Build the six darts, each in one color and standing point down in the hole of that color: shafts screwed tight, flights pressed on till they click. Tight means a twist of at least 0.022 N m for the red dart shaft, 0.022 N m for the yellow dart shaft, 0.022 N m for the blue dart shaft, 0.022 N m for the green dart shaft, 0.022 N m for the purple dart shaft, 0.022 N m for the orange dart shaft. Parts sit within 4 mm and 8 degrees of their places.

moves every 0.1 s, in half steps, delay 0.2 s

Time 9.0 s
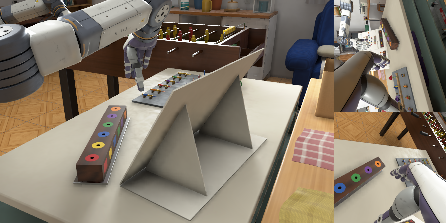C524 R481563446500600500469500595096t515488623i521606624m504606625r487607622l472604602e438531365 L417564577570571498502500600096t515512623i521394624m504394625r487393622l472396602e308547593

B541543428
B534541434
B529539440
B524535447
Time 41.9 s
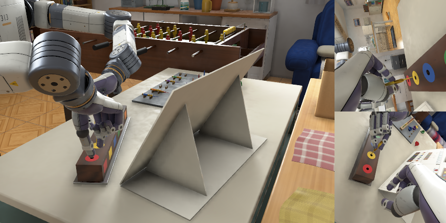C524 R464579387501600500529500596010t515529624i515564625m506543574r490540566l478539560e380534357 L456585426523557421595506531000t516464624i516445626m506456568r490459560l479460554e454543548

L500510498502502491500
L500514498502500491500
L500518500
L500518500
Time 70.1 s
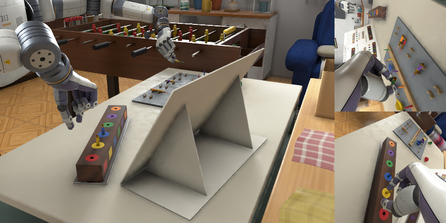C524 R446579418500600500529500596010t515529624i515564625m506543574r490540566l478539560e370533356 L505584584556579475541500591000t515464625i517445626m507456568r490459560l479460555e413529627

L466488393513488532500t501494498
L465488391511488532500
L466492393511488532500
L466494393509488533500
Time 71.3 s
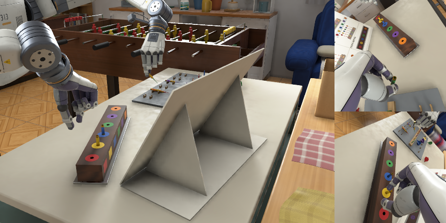C524 R446579418500600500529500596010t515529624i515564625m506543574r490540566l478539560e370532356 L481580519492600502518499598000t515464624i517445626m507456568r490459560l479460555e438509599

L466502393505488534500
L466502397505488532500
L466502397503490532500
L466504397501490535500
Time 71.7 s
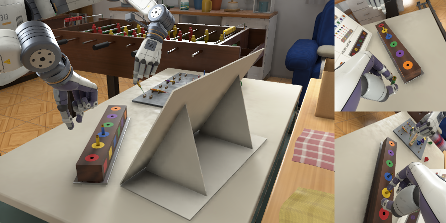C524 R446579418500600500529500596010t515529624i515564625m506543574r490540566l478539560e370532356 L473580497468595505510499599000t515463624i517445626m507456568r490459560l479460555e447510583

L466506397501488535500
L467508399501488533500
L467512399501488533500t502495499
L469516408500488529500
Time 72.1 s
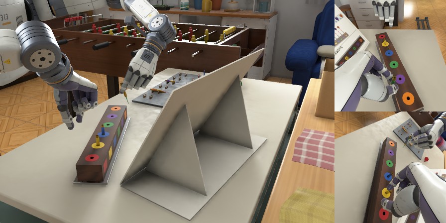C524 R446579418500600500529500596010t515529624i515564625m506543574r490540566l478539560e370532356 L466580476446584503503498600000t515463624i517445626m507456568r490459560l479460555e453515565

L474520424501490524500
L481520449499494516500
L490516469498496511500
L495510487
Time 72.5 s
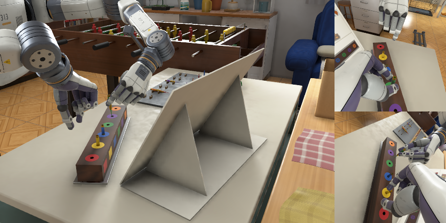C524 R446579418500600500529500596010t515529624i515564625m506543574r490540566l478539560e370532356 L459583458430571499496498600000t516464625i517445626m507456568r490459560l479460555e455524550

hold
L500500500500498500500
hold
hold
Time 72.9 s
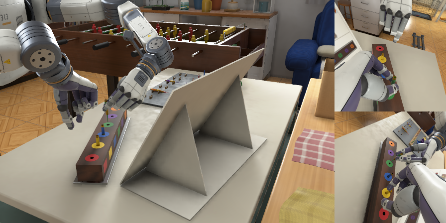C524 R446579418500600500529500596010t515529624i515564625m506543574r490540566l478539560e370532356 L458585455428569498495498600000t516464625i517445626m507456568r490459560l479460555e455527547

L502502502498500498500
L502506502495500497500
L500512502493502495500
L498516502493502495500
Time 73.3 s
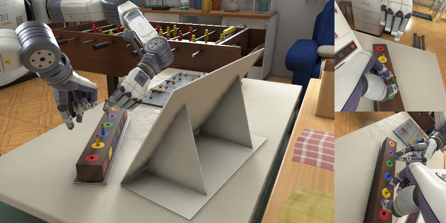C524 R446579418500600500529500596010t515529624i515564625m506543574r490540566l478539560e370532356 L458585455428570496494499600000t516464625i517445626m507456568r490459560l479460555e455527547

L500518502
L500520500
L500516500
L500510500
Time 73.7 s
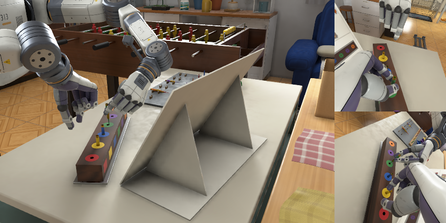C524 R446579418500600500529500596010t515529624i515564625m506543574r490540566l478539560e370532356 L458588455430571494495503600000t516464625i517445626m507456568r490459560l479460555e455530549

hold
Lt500495498
hold
hold
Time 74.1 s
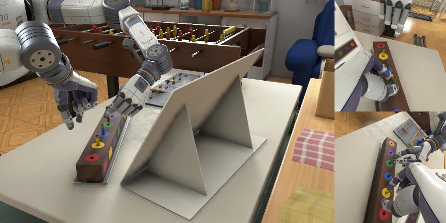C524 R446579418500600500529500596010t515529624i515564625m506543574r490540566l478539560e370532356 L458590455430571494495503600000t516464625i517445626m507456568r490459560l479460555e455531548

L500500498
L500502498
L498506498
L498508500
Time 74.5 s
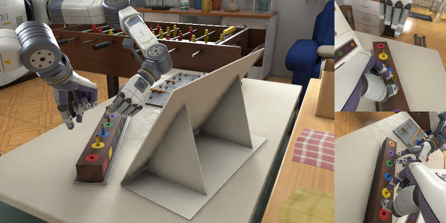C524 R446579418500600500529500596010t515529624i515564625m506543574r490540566l478539560e370532356 L458590455430571494495503600000t516464624i517445626m507456568r490459560l479460555e455531548

L498508500
L500506500
hold
Lt499498500i500504499
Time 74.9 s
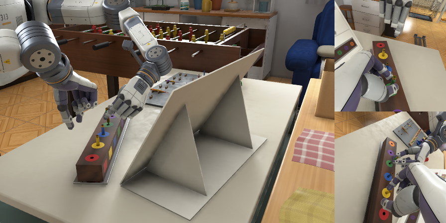C524 R446579418500600500529500596010t515529624i515564625m506543574r490540566l478539560e370532356 L458591455430571494495503600000t516463624i517445626m507456568r490459560l479460555e455532548

Lt499498500i500503499
hold
hold
Lt500499500i500501500
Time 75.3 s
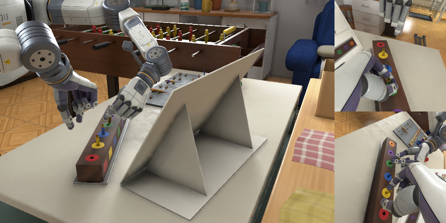C524 R446579418500600500529500596010t515529624i515564625m506543574r490540566l478539560e370532356 L458592455430571494495503600000t516461624i517449625m507456568r490459560l479460555e455532548

Lt500501500i500498500
Lt500504500i500496500
Lt500506500i499495500
Lt500511500i498480501m500500503r500500502l500500502
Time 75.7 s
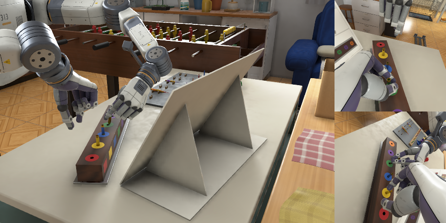C524 R446579418500600500529500596010t515529624i515564625m506543574r490540566l478539560e370532356 L458592455430571494495503600000t516462624i517449626m507456568r490459560l479460555e455532548

Li498482501m500501504r500500503l500501503
Lt499504500m500501505r500499503
Li500499498r500500502l501501503
Li500503499r500500502l500500502
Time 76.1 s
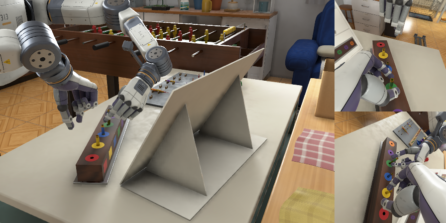C524 R446579418500600500529500596010t515529624i515564625m506543574r490540566l478539560e370532356 L458592455430571494495503600013t516473624i515434627m507456571r490459562l478460557e455532548

Lt500499500m500500501
Lr500500502l500500501
hold
Lr500501501
hold
L500496500
L500480500
L500458500e499468506
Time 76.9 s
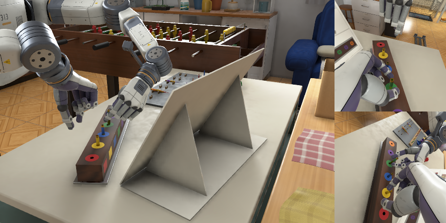C524 R446579418500600500529500596010t515529624i515564625m506543574r490540566l478539560e370532356 L458592455430571494495503600010t515471624i515435625m507457574r490460566l478461559e455532548

L500430500e499450506
L500414500
L500424500
L500448502
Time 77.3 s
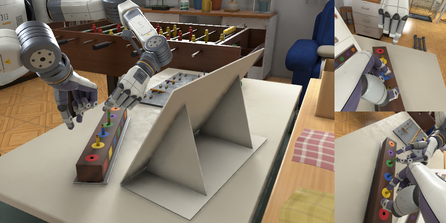C524 R446579418500600500529500596010t515529624i515564625m506543574r490540566l478539560e370532356 L458581455430571494495503600010t515471624i515435625m507457574r490460566l478461559e455526549

L500474502
L502490500
hold
hold
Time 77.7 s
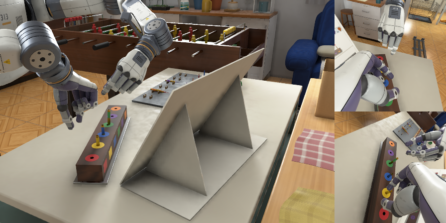C524 R446579418500600500529500596010t515529624i515564625m506543574r490540566l478539560e370532356 L458572455430571494495503600010t515471624i515435625m507457574r490460566l478461559e454519550

hold
R500490500e500490500 L500490500e500490500
R500474500e500474500 L500474500e500474500
R500458500e500460500 L500458500e500458502
R500448500e500454500 L498448500e500450502
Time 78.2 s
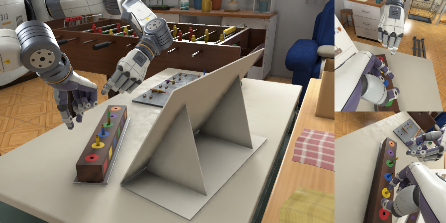C524 R446578418500600500529500596010t515529624i515564625m506543574r490540566l478539560e370531356 L458571455430571494495503600010t515471624i515435625m507457574r490460566l478461559e454519550

R500444500e502452500 L500444500e498448502
R500448500e502452500 L500448500e500450500
R500456500e500454500 L500456500e500454500
R500470500e500458500 L500470500e500464500
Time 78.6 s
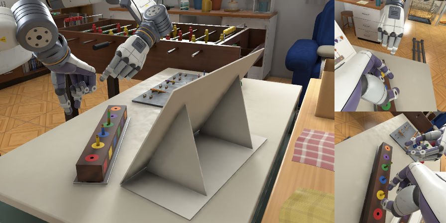C524 R446568418500600500529500596010t515529624i515564625m506543574r490540566l478539560e370522356 L458561455430571494495503600010t515471624i515435625m507457574r490460566l478461559e454509550

R500486500e500476500 L500486500e500482500
Le500496500
hold
hold
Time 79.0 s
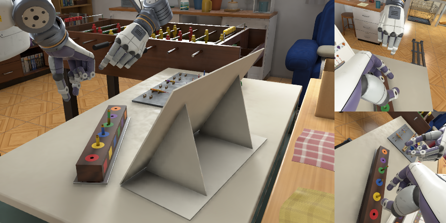C524 R446561418500600500529500596010t515529624i515564625m506543574r490540566l478539560e370514356 L458554455430571494495503600010t515471624i515435625m507457574r490460566l478461559e454502550

hold
R500508508 L502510502498498502500
R500520518 L509522504498494502500
R501540535 L518544507501488504500
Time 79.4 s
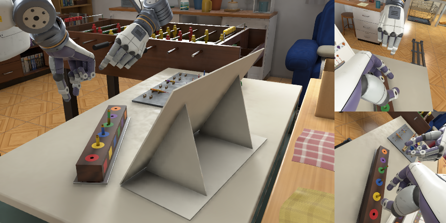C524 R446562418500600500529500596010t515529624i515564625m506543574r490540566l478539560e370515356 L458554455430571494495503600010t515471624i515435625m507457574r490460566l478461559e454502550

R501554547 L522560510501484506500
R501560553 L527580513499480506500
R502558551 L531588514499478506500
R500546541 L529584512499478506500
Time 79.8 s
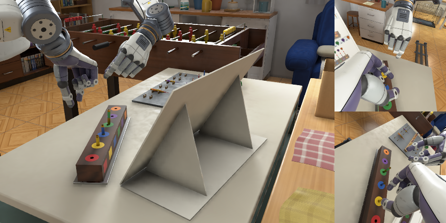C524 R446569424500600500529500596010t515529624i515564625m506543574r490540566l478539560e374516357 L461562456428569489488503599010t515471624i515435625m507457574r490460566l478461559e455507552

R501530524 L524572509499480506500
R500514510 L518552507499486504500
L511532506500490502500
L505514503
